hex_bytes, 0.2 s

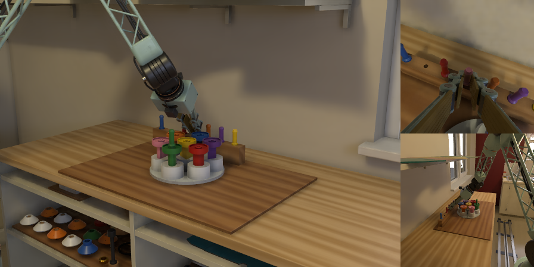R -22 438 1630, 29 69 66, 91 0 -41, 13. Base. Camera 1423, 0 27 96, 100 0 0

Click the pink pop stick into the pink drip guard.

8B080175A800800800FFF800800800
